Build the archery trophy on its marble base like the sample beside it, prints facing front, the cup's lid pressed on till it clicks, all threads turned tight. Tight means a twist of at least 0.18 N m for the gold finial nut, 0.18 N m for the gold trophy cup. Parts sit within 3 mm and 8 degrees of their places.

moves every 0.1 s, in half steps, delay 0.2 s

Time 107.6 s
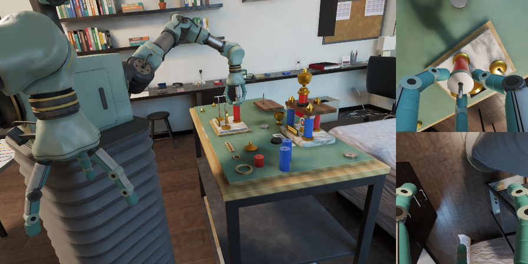C521 R442553331500600500565500576142t500418647i571541647m429541647e396510281 L539574536500600500501500400043t500528646i526484646m473485646e477482527

L522446410500496500500
L530470385500494500500
L535496370500492500500
L537510364500492500500e554510475
L537518364500494500500
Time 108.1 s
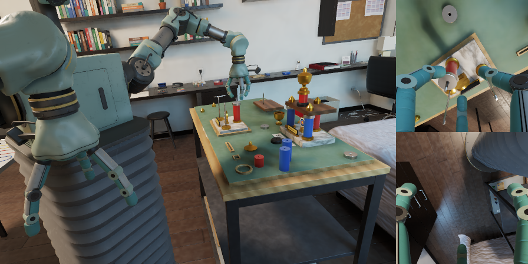C521 R442553331500600500565500576142t500418647i571541647m429541647e396510281 L544563521500600500504500400058t500537646i532482646m467481647e480476522

L535520366498494499500
L533520365498494499500
L533520365499492497500
L533520363499492497500
L535520364499492497500
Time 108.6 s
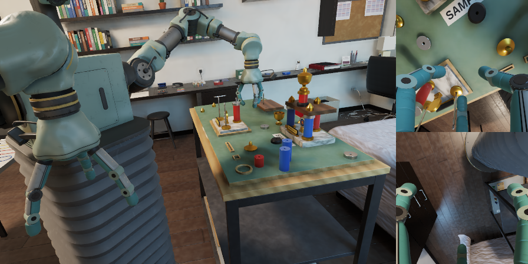C521 R442553331500600500565500576142t500418647i571541647m429541647e396510281 L552568492499600500509500400058t500537646i532482646m467481647e493480516

L536520366498494499500
L536520366498494499500
L536518366498494499500
L534518368498494499500
L531516375498494499500
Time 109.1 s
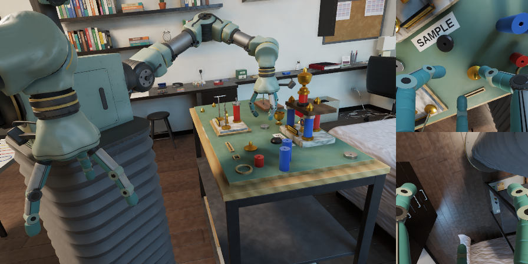C521 R443553331500600500565500576142t500418647i571541647m429541647e396510281 L560573464500600501514501401058t500537646i532482646m467481647e510486502

L527516386498494499500
L521512408
L517508432
L509502459
hold
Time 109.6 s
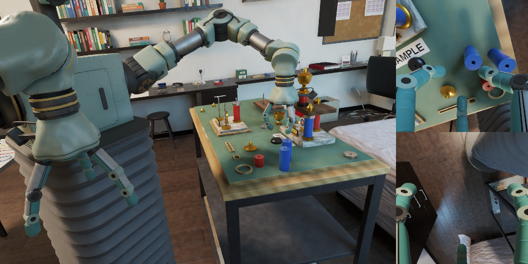C521 R442554331500600500565500576142t500418647i571541647m429541647e396510281 L566577441499600501518501402058t500537646i532482646m467481647e521486483

L500496496499500497500
L497496501
hold
hold
L497514501t500496500i496502500m504502500
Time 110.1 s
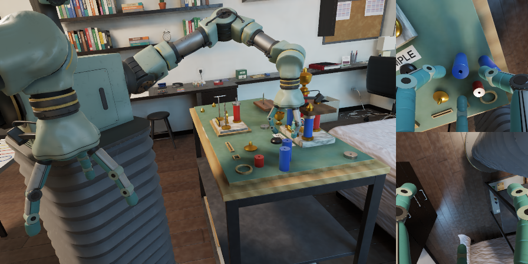C521 R442553331500600500565500576142t500418647i571541647m429541647e396510281 L567577437500600500518500402058t500537646i532482646m467481647e521486481

L499532502
L499550504500498500500t500496500m504502500
L500556504t500496500i496502500m504502500
L499552504t500496500i496502500m504502500
L497544501t500496500i496502500m504503500
